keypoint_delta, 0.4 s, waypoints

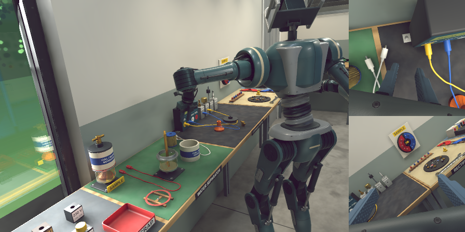R 766 378 1565, -58 7 81, 78 34 53, 110. L 16 468 1373, -18 94 28, 84 0 54, 32. Base. Camera 567, -3 31 95, 100 10 0

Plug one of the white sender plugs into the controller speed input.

R500500500 L443547473505500498502500503
